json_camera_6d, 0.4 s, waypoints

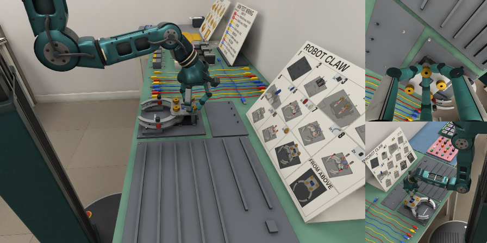R 35 -50 714, 2 81 58, -99 12 -12, 19, tips 0 -18 152, 16 9 152, -15 9 152. Base. Camera 446, -2 -81 -58
{"arm": {"position": [0.035, -0.050, 0.714], "rotation": [0.168, 0.569, -0.805, -0.985, 0.116, -0.124], "gripper": 0.019, "thumb": [0.000, -0.018, 0.152], "index": [0.016, 0.009, 0.152], "middle": [-0.015, 0.009, 0.152]}, "base": [0.000, 0.000, 0.000]}

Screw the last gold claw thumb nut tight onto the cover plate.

{"arm": {"position": [0.034, -0.048, 0.714], "rotation": [-0.088, 0.585, -0.806, -0.996, -0.037, 0.082], "gripper": 0.005, "thumb": [0.000, -0.009, 0.148], "index": [0.003, 0.001, 0.145], "middle": [-0.002, 0.001, 0.145]}, "base": [0.000, 0.000, 0.000]}
